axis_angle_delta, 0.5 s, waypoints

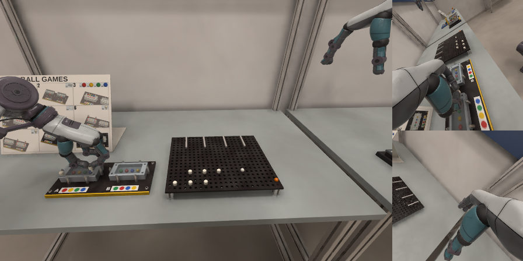R 603 -676 1137, 0 0 -100, 100 0 0, 119, tips 21 -14 152, 30 130 154, 6 130 155. L 775 91 865, 0 1 -100, 13 99 1, 0, tips 24 -44 133, 27 -69 136, 9 -56 79. Base. Head -23 31. Camera 262 -36 1246, 79 -34 -52, -39 -92 0

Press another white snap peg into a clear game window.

right position: 0.0 0.0 0.0; thumb: 0.0 0.0 0.0
left position: 0.1 0.0 -0.5; rotation: 0.21 0.97 -0.14 3.1; thumb: 0.1 -0.8 -0.4; index: 0.1 0.7 -0.4; middle: 0.0 0.0 0.1
base: 0.0 0.0 0.0
